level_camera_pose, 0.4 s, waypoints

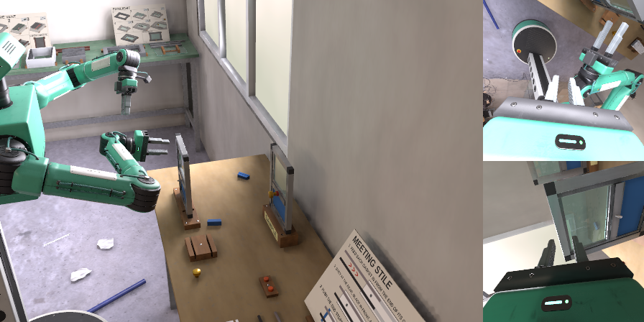R -301 951 1766, 92 22 31, -23 97 -3, 34. L -461 851 1873, -5 85 -52, 53 -42 -74, 20. Base. Camera 1253, 0 50 87, 100 1 0
R425738692592522531477597497034 L385713718495585448553458426020 B500500500

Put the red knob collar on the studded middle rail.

R429736692578547541450587496060 L396732732496591460501460409042
